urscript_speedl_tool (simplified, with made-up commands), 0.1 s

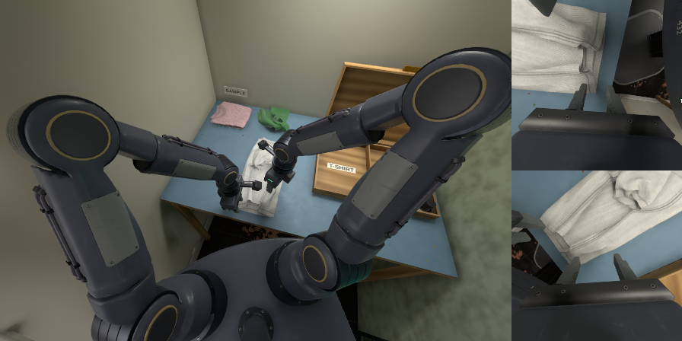R 72 609 340, -7 100 6, 64 0 77, 63. L -65 656 276, 11 99 -3, -19 -1 -98, 37. Base. Head -15 57. Camera 706, 0 84 54, 100 0 0

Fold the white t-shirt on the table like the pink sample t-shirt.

right: speedl(in_tool([-0.042, -0.114, 0.020, 0.08, 0.03, -0.65]), a=5)
right: rq_move(126)
left: speedl(in_tool([0.004, -0.001, 0.006, -0.02, 0.03, 0.20]), a=5)
left: rq_move(168)
set_base([0.000, 0.000, 0.00])
set_head([0.00, 0.00])
